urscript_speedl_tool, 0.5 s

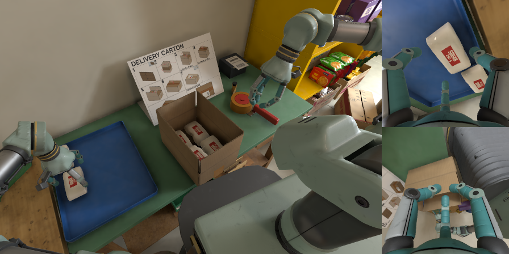R 214 475 490, -35 91 -24, -13 -30 -94, 20, tips 0 -18 146, 16 9 147, -15 9 147. L -431 664 318, 0 100 0, -89 0 -46, 103, tips 0 60 147, 51 -30 147, -51 -30 147. Base. Camera 733, -1 78 63, 100 2 0

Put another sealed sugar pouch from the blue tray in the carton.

speedl(in_tool([0.000, 0.000, 0.000, 0.00, 0.00, 0.00]), a=5) # right
rq_move(220) # right
set_thumb([0.000, 0.000, 0.000]) # right
set_index([0.000, 0.000, 0.000]) # right
set_middle([0.000, 0.000, 0.000]) # right
speedl(in_tool([0.001, 0.000, 0.067, 0.00, 0.00, -0.01]), a=5) # left
rq_move(69) # left
set_thumb([0.000, 0.000, 0.000]) # left
set_index([0.000, 0.000, 0.000]) # left
set_middle([0.000, 0.000, 0.000]) # left
set_base([0.000, 0.000, 0.000])
